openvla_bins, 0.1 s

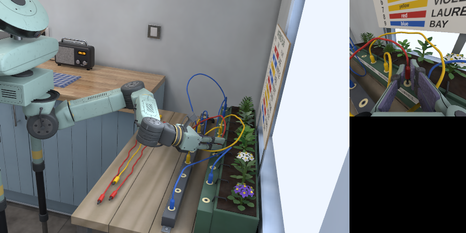R 138 85 1082, 86 17 48, 38 40 -83, 12. Base. Camera 628, 10 -91 -40

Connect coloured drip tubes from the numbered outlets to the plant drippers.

128 129 129 128 128 128 0 128 128 128
